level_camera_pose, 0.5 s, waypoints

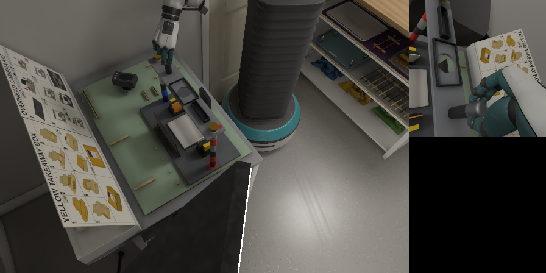R -139 792 817, -20 98 1, -13 -2 -99, 18, tips 12 29 124, 24 60 126, 5 63 125, -10 43 56, -22 42 51. Base. Camera 1948, -1 85 53, 100 1 0
R465698454480598501487498401018t500500500i500500500m500500500r500500500l500500500 B500500500

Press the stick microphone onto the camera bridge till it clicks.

R465698454479598501487498401039t502491500i499512500m501509500r500496505l501498506
